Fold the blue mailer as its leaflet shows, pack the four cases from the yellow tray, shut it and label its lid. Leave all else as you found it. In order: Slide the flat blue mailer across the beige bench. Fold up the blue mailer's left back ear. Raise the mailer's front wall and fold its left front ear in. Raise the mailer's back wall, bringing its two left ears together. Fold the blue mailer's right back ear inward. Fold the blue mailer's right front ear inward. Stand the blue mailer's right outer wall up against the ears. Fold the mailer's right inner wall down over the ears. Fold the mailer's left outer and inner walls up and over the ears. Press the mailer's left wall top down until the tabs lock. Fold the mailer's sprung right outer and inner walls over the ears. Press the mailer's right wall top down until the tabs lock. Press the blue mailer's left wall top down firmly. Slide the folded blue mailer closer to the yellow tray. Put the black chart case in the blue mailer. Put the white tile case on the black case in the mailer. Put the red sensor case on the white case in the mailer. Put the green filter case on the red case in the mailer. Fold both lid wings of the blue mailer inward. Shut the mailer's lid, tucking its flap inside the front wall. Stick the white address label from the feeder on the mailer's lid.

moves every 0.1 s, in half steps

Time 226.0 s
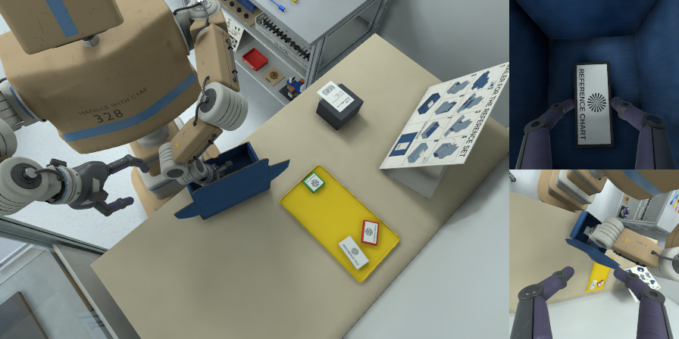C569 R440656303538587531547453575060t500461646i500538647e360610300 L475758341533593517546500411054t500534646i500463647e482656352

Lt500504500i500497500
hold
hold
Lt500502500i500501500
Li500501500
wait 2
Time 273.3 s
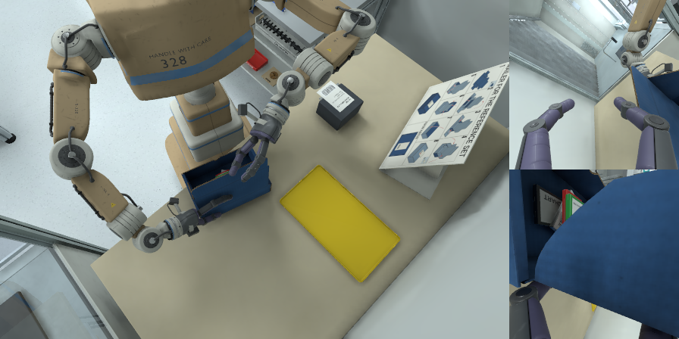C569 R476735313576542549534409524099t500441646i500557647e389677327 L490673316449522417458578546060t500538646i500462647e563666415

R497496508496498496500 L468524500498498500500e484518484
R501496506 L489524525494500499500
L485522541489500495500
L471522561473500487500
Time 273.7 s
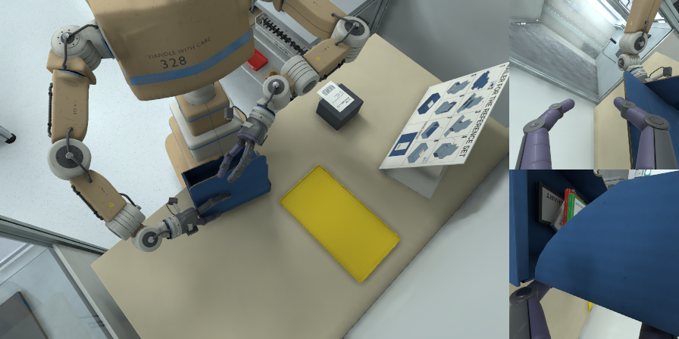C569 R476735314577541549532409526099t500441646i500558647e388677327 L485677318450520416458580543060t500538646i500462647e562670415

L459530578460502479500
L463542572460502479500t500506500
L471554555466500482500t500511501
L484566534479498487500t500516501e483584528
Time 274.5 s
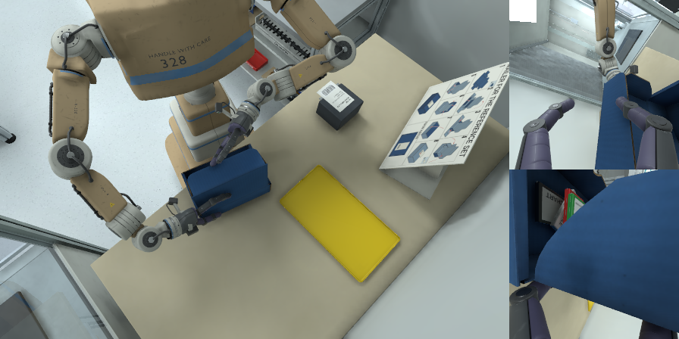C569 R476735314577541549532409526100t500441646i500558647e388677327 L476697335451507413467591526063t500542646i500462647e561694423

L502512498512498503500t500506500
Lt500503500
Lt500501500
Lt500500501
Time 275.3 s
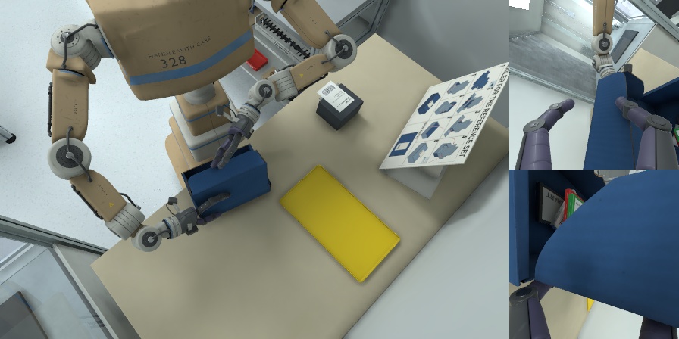C569 R475735314577541549531409527100t500441646i500558647e388677327 L476700334451513414463586534063t500541646i500462647e561693423

R488500519473480475500 L486532531513502506500
R484502520472474468500 L483548538517502508500t500501500
R483506522470468468500 L481560538519500508500
R483508522466464468500 L481568538517500508500t500500501e490532517
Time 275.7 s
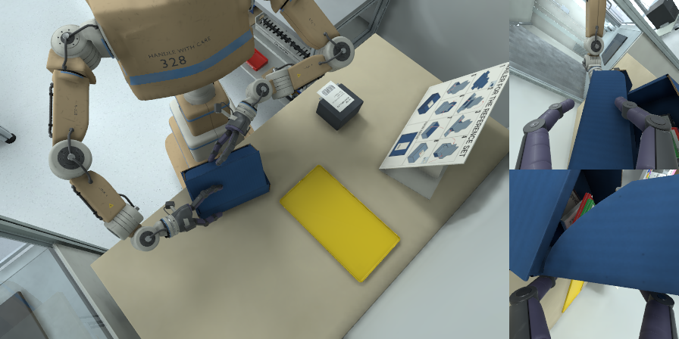C569 R473736317576536554507412548100t500441646i500558647e388680328 L473709341449520416459580544061t500540646i500462647e560698426

R486506516473472477500 L487552529511500505500t500499500
Lt500499500
R497498506496496498500 L500504504
Lt500499500
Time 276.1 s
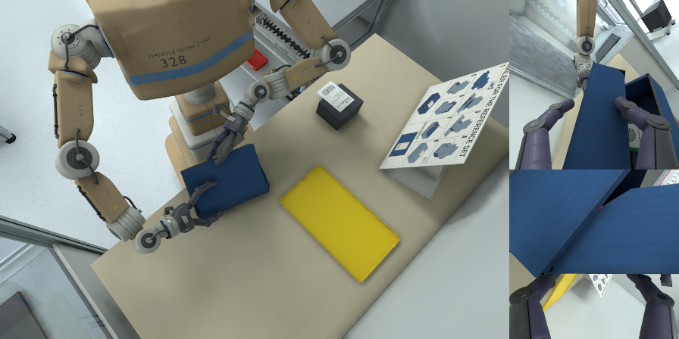C569 R471737319572535560488421560100t500441646i500558647e390682329 L470718346448524418456575550061t500540646i500462647e559702428

hold
R495498505496498498500 L500502502500500500500
R486502512483490492500 L493526511506502503500t500498500
R478506520469484488500 L487548521508504503500
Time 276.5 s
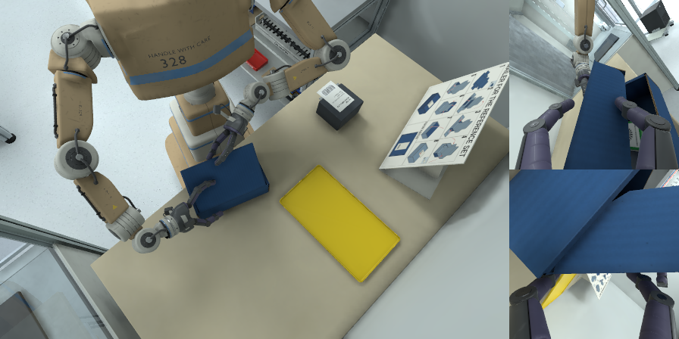C569 R470737320571536561483425564100t500441646i500558647e389681328 L470721347447526419455573552062t500540646i500462647e559703429

R482508520465484490500 L489552521506502503500t500497500
R490508517464488494500 L492544517504500502500
R497510512464492496500 L495524511t500496500
R497512508464492496500 L495502511500500500500
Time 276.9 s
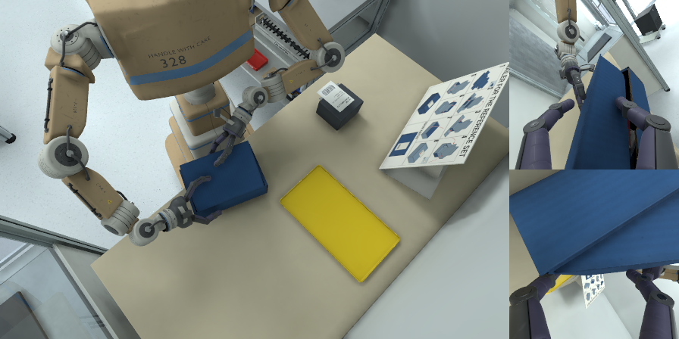C569 R467740323568547556473445579100t500441646i500558646e386672326 L468731351446528421455570555062t500541646i500462647e557708432

R497512506464494496500 L491484525t500495499e504498500
R497512506466496496500 L486476533t500494499
R498510504468496494500e490478499 L489482525t500497499
R498510502470496494500e490484499 Lt500501500
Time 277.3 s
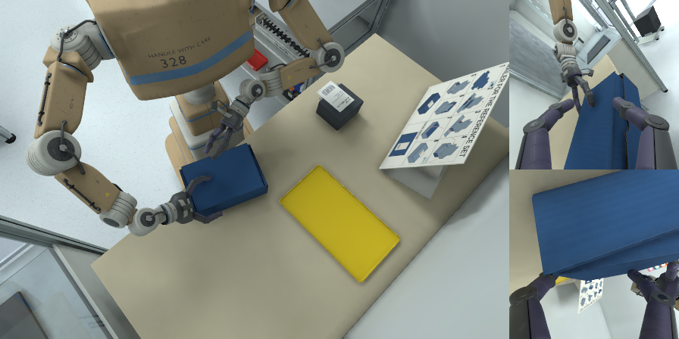C569 R467743323568556546468466588101t500441646i500560646e385665326 L466728355446528421455570555057t500536646i500462647e557709433

R498508502476498497500i500498501e494488499 Lt500503501
R500504504484500498500e490494501
R500500504490500499500i500497501
hold
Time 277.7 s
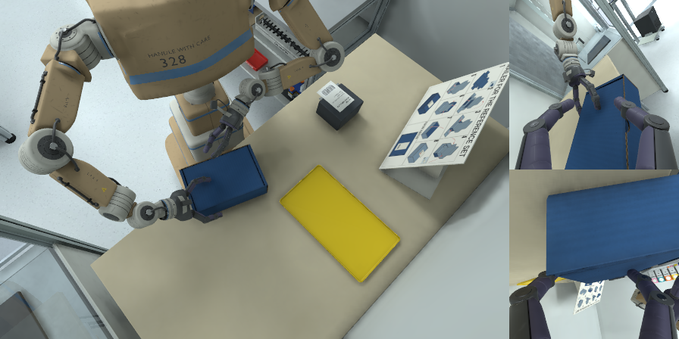C569 R467745323569560539467478592101t500441646i500559647e383663326 L465727355446528421455570555060t500539646i500462647e557708434

hold
hold
R478458481502510504500t500507500i500493500e466478502 L532458504t500492500i500507500e500496498
R456420461505524511500t500511500i500488500e427456507 L568426508498500498500t500488500i500512500e569428510
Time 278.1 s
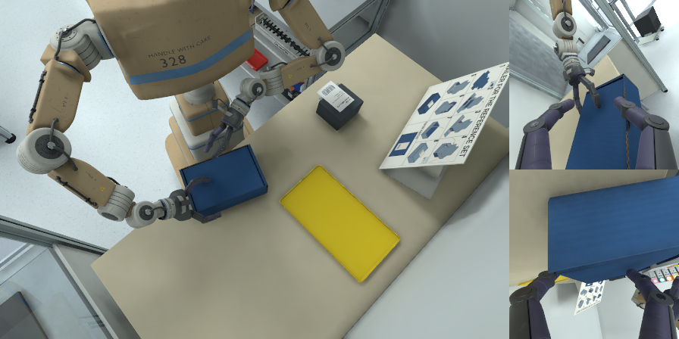C569 R465742321569561538470477593097t500443646i500557647e379661326 L468724355446528420454570555057t500537647i500463647e558708435

R448422460509548523500t500510500i500489500e414460516 L596446519497500494500t500487500i500512500
R452448466512566534500t500507500i500489500e421474519 L612484525497500492500t500497499i500503499
R453466470514574538500t500504500i500489500 L619506530495500491500t500492498i500511498
R457470469514578538500t500504500i500496500 L623512531495500491500t500496499i500504499
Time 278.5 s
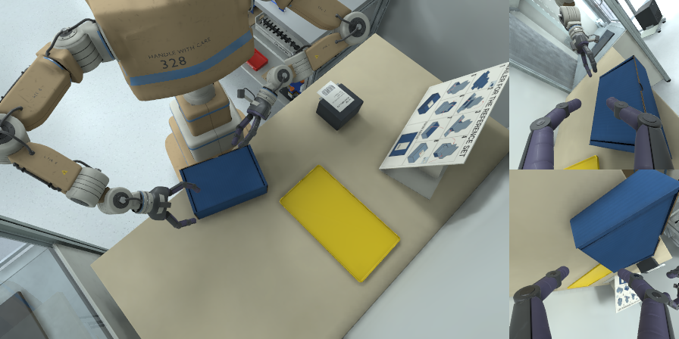C569 R454730312566574512518468593072t500454646i500543647e362654330 L491719360448529419459574553035t500526646i500474646e574692449

R460472467516580538500t500506500i500495500 L623514529495500489500t500490498i500512497
R461474469516578538500t500498500i500496499 L618514528495498489500t500501501i500499501
R460474467515580540500t500509499i500479496 L620514528495498491500t500496499i500506499e511452578
R460474467515580540500t500505499i500494499 L622514528493500489500t500504501i500496502
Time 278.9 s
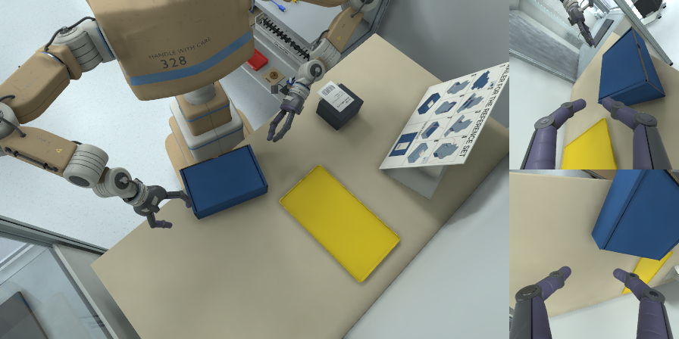C569 R446726305546588491569471566064t500456646i500537646e366644331 L514722366451530418463578550023t500520645i500480645e579681469

R462474465515580540500t500517498i500483497 L622514528493498489500
R464476468514576538500t500499501i500510502 L618516528495498489500
R478482481507546523500t500496501 L616512526495500489500
R493490495501518508500 L618512528495498489500
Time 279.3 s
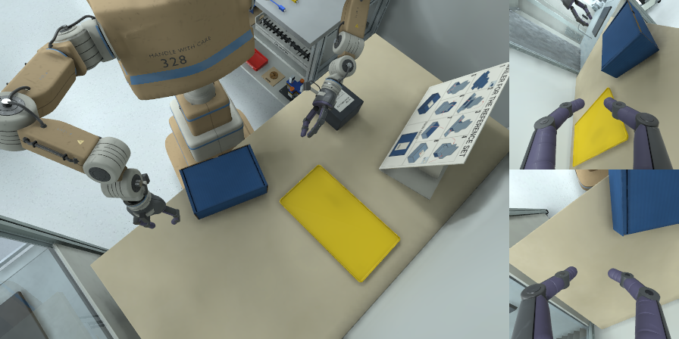C569 R437722297512598484598490515052t500464646i500532646e381638331 L545726372454530416470584546029t500523646i500478646e579675481

R496496502500504502500 L614512527495498489500
L614512527495498489500
L618514528495498489500
Ri500501500 L606512525495498491500
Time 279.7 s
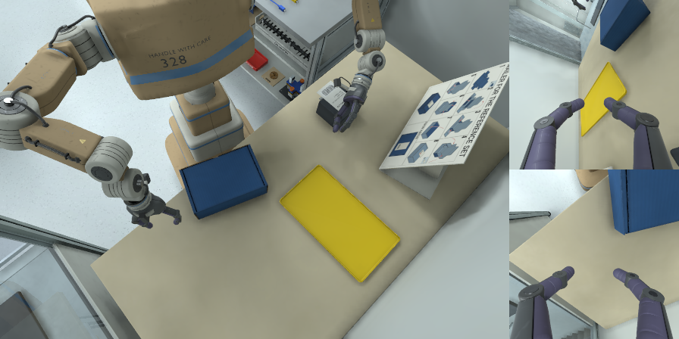C569 R436722297511598484599491513059t500462646i500537647e382637331 L571730379457530415476587543029t500523646i500478647e578674483

L561506513
R498498502 L518500504
L498496500500500498500
hold
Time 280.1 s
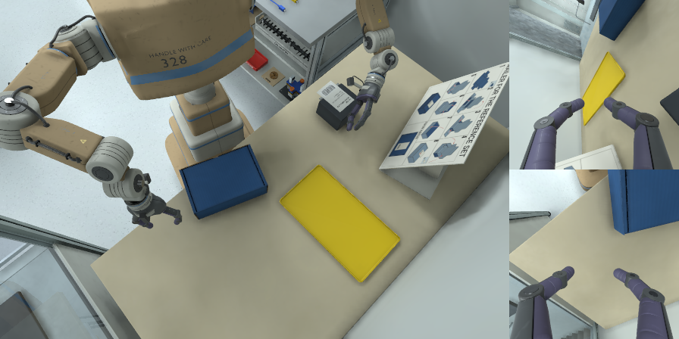C569 R437722297511598484599491513059t500461646i500538647e382637331 L580731381458530414478588542029t500523646i500478647e578675482

hold
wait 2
R496500500
R494500499 L494496501
hold
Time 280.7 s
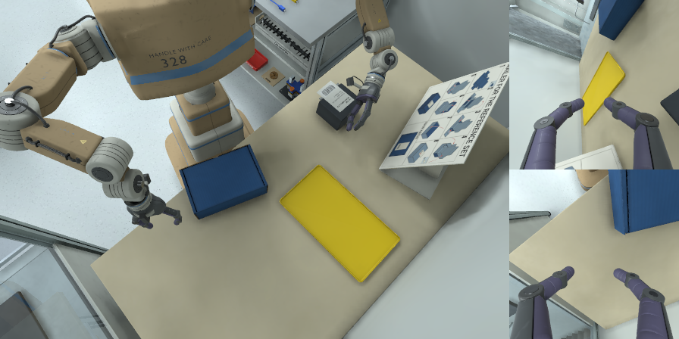C569 R436722297511598484599491513060t500461646i500538647e381637330 L580731381458530414478588542029t500523646i500478646e578674482

hold
hold
B496499505
B485498517
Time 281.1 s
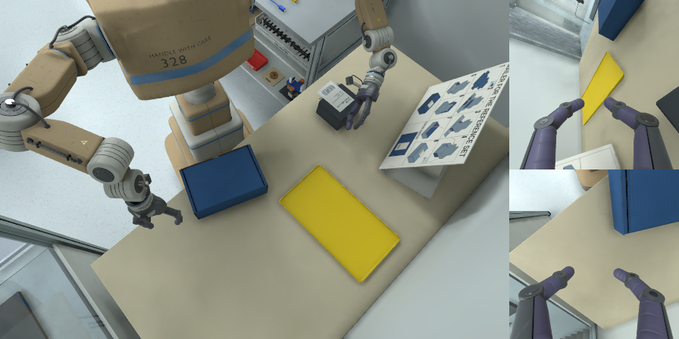C569 R437722298511598484599492515060t500461646i500538647e382637331 L579731383459531414478588542029t500523646i500477647e578674484

L496494504 B471495532
B458492546
B450491555
B446490559
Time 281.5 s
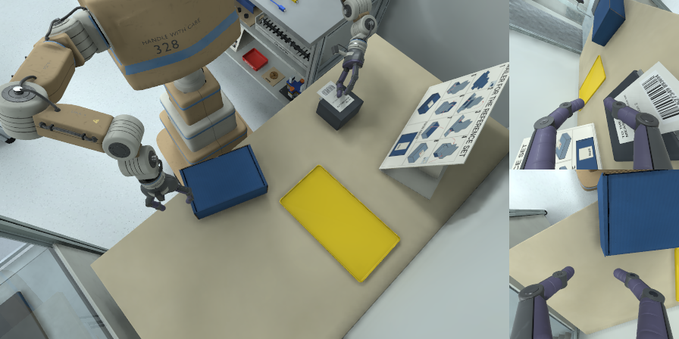C569 R445722314513598486595491529060t500461646i500538647e384637337 L573730419472530409472588538029t500523646i500477647e560674514

R498500498 B450491555
B459493545
B472496531
B486498515
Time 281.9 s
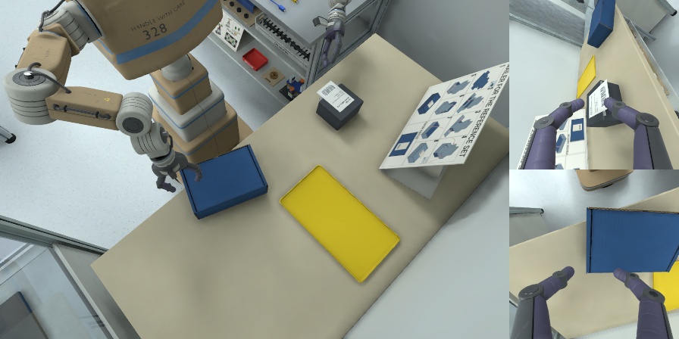C569 R449722327515598487591491540060t500461646i500538647e388638344 L565730446483530406468588534029t500523646i500477647e537675542

hold
hold
hold
hold
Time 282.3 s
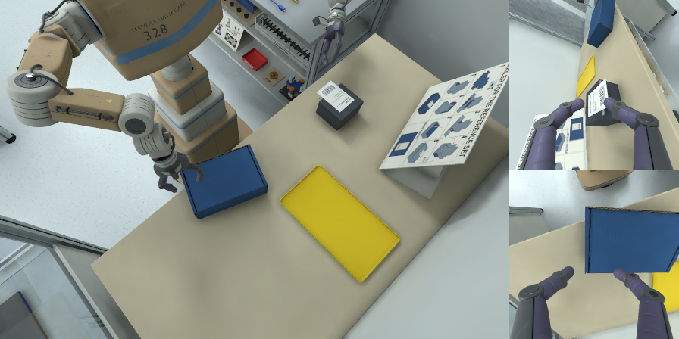C569 R450722327515598487591492540060t500461646i500538647e388638344 L565731447484530406468588534029t500523646i500477647e536675544

hold
hold
hold
hold
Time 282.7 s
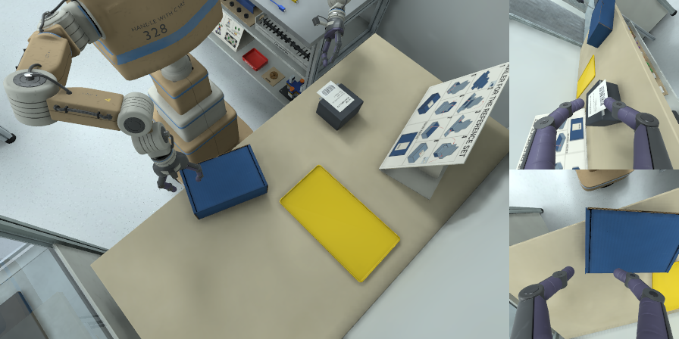C569 R450722327515598487591491540060t500461646i500538647e388637344 L564731447483530406468588534029t500523646i500477647e536674544

hold
L495542473
L494582447
L494566435
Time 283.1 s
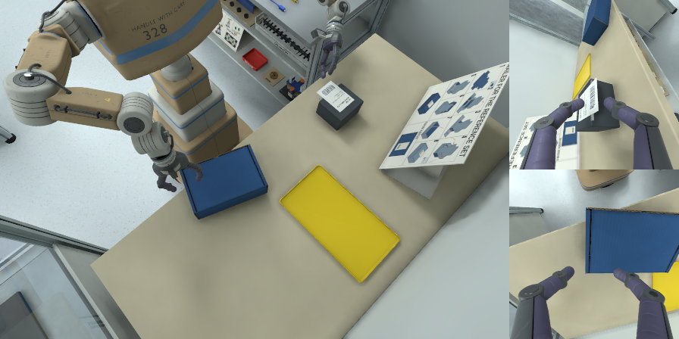C569 R450722327515598487591491540060t500461646i500538647e388637344 L564742439483530406468588534029t500523646i500477647e538681537

L491530439500500500500
L489510452
L492502469
L494498485
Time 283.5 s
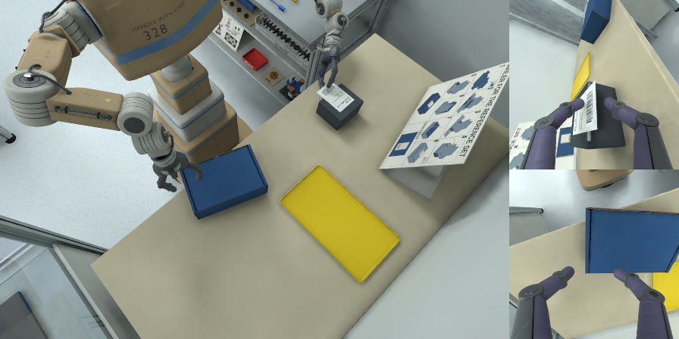C569 R450722327515598487591491540060t500461646i500538647e388637344 L563744431483530406468588534029t500523646i500477647e539686529

L496498496
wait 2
Lt500496500i500505500
hold
Lt500496500i500505500
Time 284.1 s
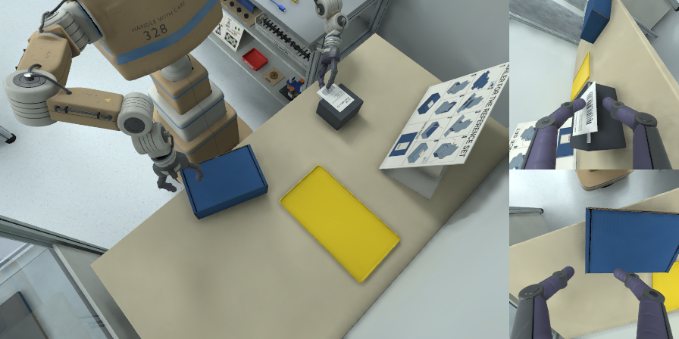C569 R450722327515598487591491540060t500461646i500538647e388637344 L563745430483530406468588534023t500520646i500481647e539687529

Lt500496500i500505500
Lt500496500i500505500
Lt500496500i500505500
Lt500496500i500505500
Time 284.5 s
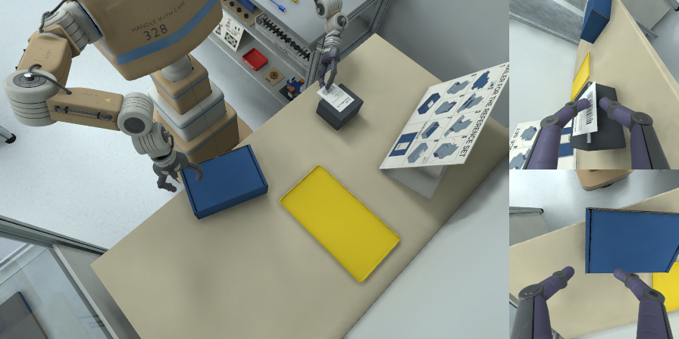C569 R450722327515598487591491540060t500461646i500538647e388637344 L563745430483530406468588534013t500515646i500486647e539687529

Lt500496500i500505500
Lt500496500i500505500
Lt500496500i500505500
Lt500496500i500503500
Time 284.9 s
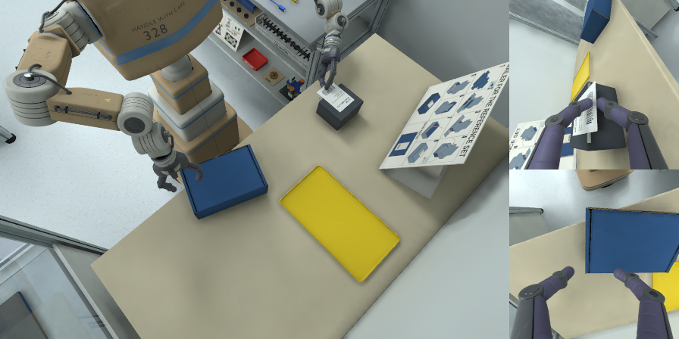C569 R450722327515598487591491540060t500461646i500538647e388637344 L563745430483530406468588534003t500510646i500491647e539686529

Lt500496500i500500499
Lt500496500i500500499
Lt500499499i500505498
Lt500496498i500511496
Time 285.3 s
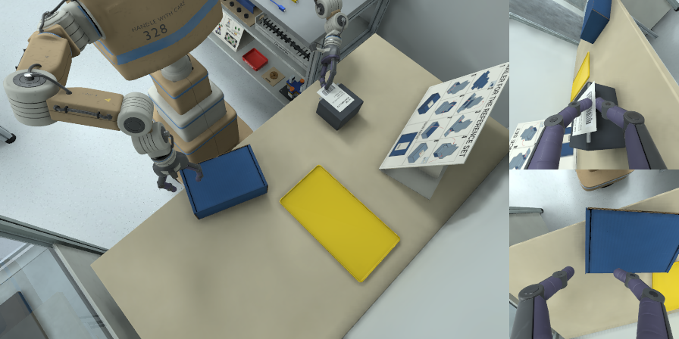C569 R450722327515598487591491540060t500461646i500538647e388637344 L563745430483530406468588534001t500507646i500490647e539687529

Lt500497498
Li500509497
L498494500t500496498
L498490502t500495498
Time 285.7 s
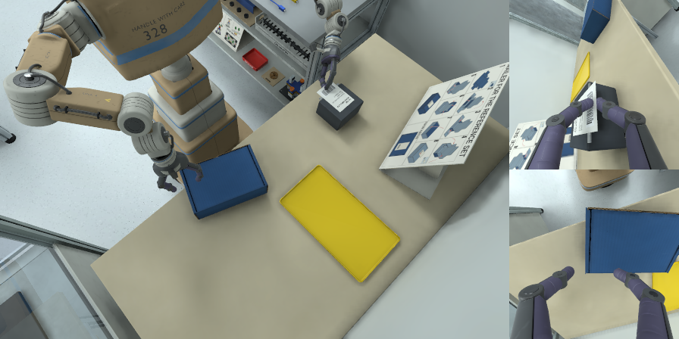C569 R450722327515598487591491540060t500461646i500538647e388637344 L563744430483530406468588534000t500508646i500492647e539686529

L498484502i500509497
L498476504i500509496
L497466506t500496498i500508496
L497454508i500506497
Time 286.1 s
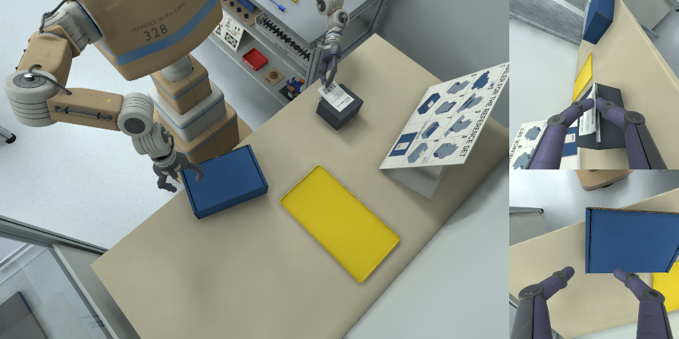C569 R450722327515598487591491540060t500461646i500538647e388637344 L563740430483530406468588534000t500507645i500494646e539684531

L499442510
L499432510
L499426510t500497499
L497450508
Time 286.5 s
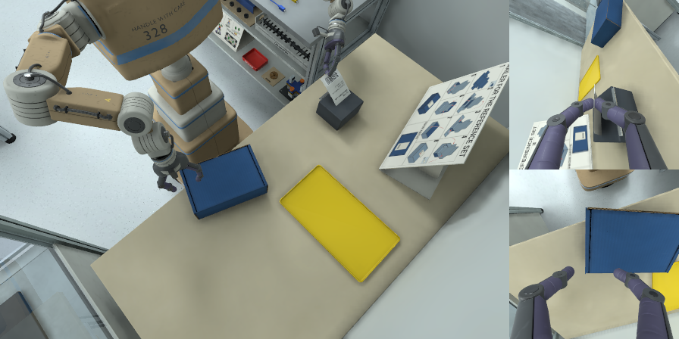C569 R450722327515598487591491540060t500461646i500538647e388637344 L563726433483530406468588534000t500507645i500494646e539676538

L498482504
hold
hold
L456496461500504500500
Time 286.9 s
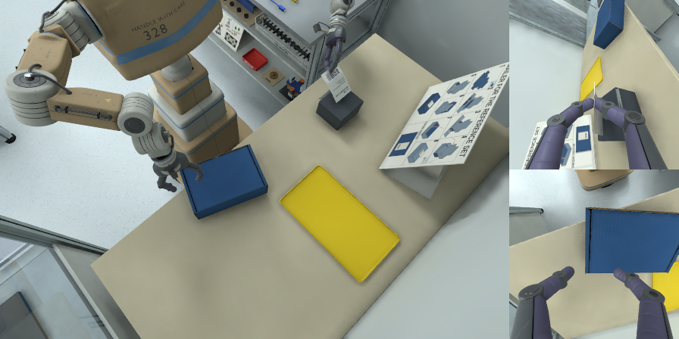C569 R450722327515598487591491540060t500461646i500538647e388637344 L563724433483530406468588534000t500507645i500494646e538675538

L415492421500508498500e515508461
L402490410500510498500e518510450
L400490408500512500500t500496498i500507497
L404494412500510500500t500494497i500509496
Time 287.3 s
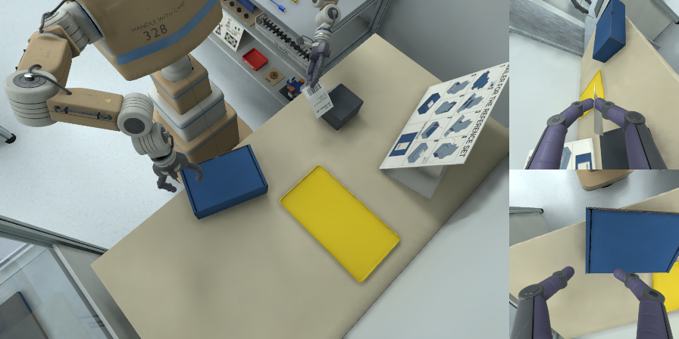C569 R450722327515598487591491540060t500461646i500538647e388638344 L547724417477530407470588536000t500507645i500494646e542678529

L402490410500510500500i500510495
L401492414500510500500t500493497i500512495
L404492412500510500500t500492496i500513493e505518410
L402492410500510500500t500491496i500514493e500516401
